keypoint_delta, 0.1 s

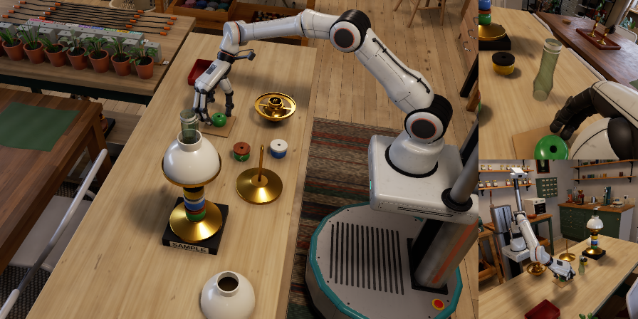R -55 1009 1226, 17 95 -27, -85 0 -53, 60, tips 22 26 177, 34 108 178, 9 108 178, -14 57 93, -30 56 84. Base. Camera 1052, 1 71 71, 100 -2 0

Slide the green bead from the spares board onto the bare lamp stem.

R500506500493500496507499504t500504500i500494500m500495500l500500500 B500500500
